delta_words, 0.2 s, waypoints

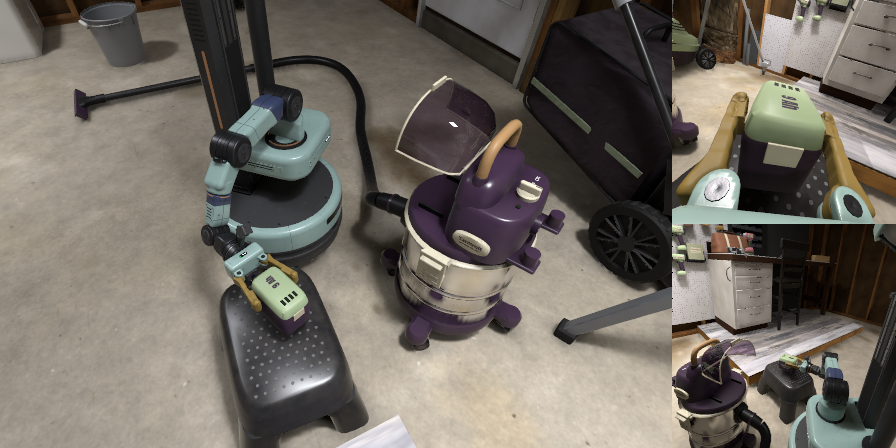R -132 701 470, 70 -2 -72, -72 0 -70, 82. Camera 1038, 0 73 68, 100 1 0

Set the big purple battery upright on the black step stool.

R left 12 down 17 near 11 cw 5 tipright 1 close 22
